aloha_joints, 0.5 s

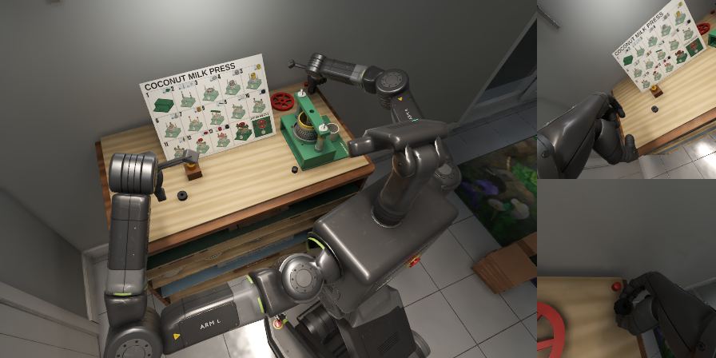R joints 96 31 -116 48 72 -62 78, 681 -391 29, 0 0 -100, 64 -77 0, 26, tips 15 25 124, 24 66 126, 6 66 125, -10 41 63, -21 39 57. L joints 114 80 -67 112 96 -96 24, 374 369 320, -1 0 -100, -98 18 1, 21, tips 17 -22 107, 17 -72 108, 6 -43 74, -10 -40 66, -22 -39 60. Torso joints 296. Base. Camera -113 398 977, 45 -32 -83, -57 -82 1
[1.988, 1.391, -1.167, 1.953, 1.681, -1.673, 0.418, 0.21, 0.017, -0.022, 0.107, 0.017, -0.072, 0.108, 0.006, -0.043, 0.074, -0.010, -0.040, 0.066, -0.022, -0.039, 0.060, 1.682, 0.533, -2.029, 0.837, 1.254, -1.091, 1.369, 0.27, 0.015, 0.025, 0.124, 0.024, 0.066, 0.126, 0.006, 0.066, 0.125, -0.010, 0.041, 0.063, -0.021, 0.039, 0.057, 0.296, 0.000, 0.000, 0.000]

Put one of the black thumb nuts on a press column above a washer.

[1.989, 1.391, -1.167, 1.953, 1.681, -1.673, 0.418, 0.22, 0.017, -0.022, 0.107, 0.017, -0.072, 0.108, 0.006, -0.043, 0.074, -0.010, -0.040, 0.066, -0.021, -0.039, 0.060, 1.686, 0.535, -2.028, 0.840, 1.254, -1.094, 1.368, 0.11, 0.016, 0.042, 0.120, 0.023, 0.055, 0.123, 0.006, 0.058, 0.123, -0.010, 0.041, 0.058, -0.021, 0.040, 0.053, 0.296, 0.000, 0.000, 0.000]
